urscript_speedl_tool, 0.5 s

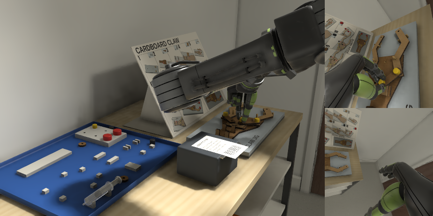R 533 88 1046, 0 100 0, -29 0 96, 96, tips 15 -12 123, 21 106 124, 4 106 125, -13 107 122, -28 104 102. L 250 393 1041, -6 100 3, 5 3 -100, 5, tips 16 -35 124, 24 -53 125, 6 -57 125, -10 -42 56, -22 -42 51. Base. Camera 450, 0 33 94, 100 0 0

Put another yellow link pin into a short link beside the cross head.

speedl(in_tool([0.000, 0.000, 0.000, 0.00, 0.00, 0.00]), a=5) # right
rq_move(0) # right
set_thumb([0.000, 0.000, 0.000]) # right
set_index([0.000, 0.000, 0.000]) # right
set_middle([0.000, 0.000, 0.000]) # right
set_ring([0.000, 0.000, 0.000]) # right
set_little([0.000, 0.000, 0.000]) # right
speedl(in_tool([0.000, 0.000, 0.005, 0.00, 0.00, 0.00]), a=5) # left
rq_move(255) # left
set_thumb([0.000, 0.000, 0.000]) # left
set_index([0.000, 0.000, 0.000]) # left
set_middle([0.000, 0.000, 0.000]) # left
set_ring([0.000, 0.000, 0.000]) # left
set_little([0.000, 0.000, 0.000]) # left
set_base([0.000, 0.000, 0.000])
